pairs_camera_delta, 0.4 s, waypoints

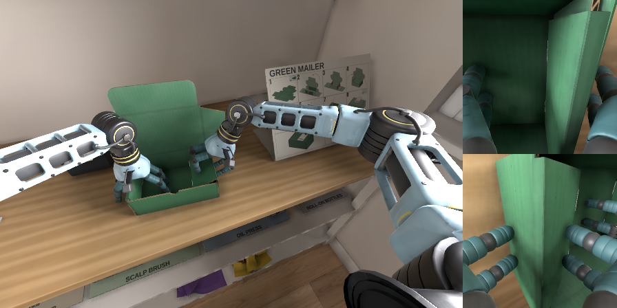R -79 49 589, -49 70 52, -83 -19 -52, 48, tips 19 -32 116, 19 32 116, -19 32 116, -19 -32 116. L -262 105 571, -4 71 70, -97 15 -21, 112, tips 19 66 131, 19 -67 130, -19 -66 131, -19 66 131. Base. Camera 494, 0 -71 -70

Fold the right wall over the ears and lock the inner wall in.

R: position x=+0 y=+4 z=+4 rotation rx=+0.4 ry=+1.3 rz=-1.3 grip=-1 thumb thumb_x=+0 thumb_y=-1 thumb_z=+0 index index_x=+0 index_y=+0 index_z=+0 middle middle_x=+0 middle_y=-6 middle_z=-5 ring ring_x=+0 ring_y=+0 ring_z=+0 | L: position x=-1 y=+6 z=+5 rotation rx=-0.9 ry=-1.0 rz=+1.0 thumb thumb_x=+0 thumb_y=+0 thumb_z=+0 index index_x=+0 index_y=+0 index_z=+1 middle middle_x=+0 middle_y=+6 middle_z=+1 ring ring_x=+0 ring_y=+0 ring_z=+0 | base forward=+0 left=+0 turn_left=+0.0
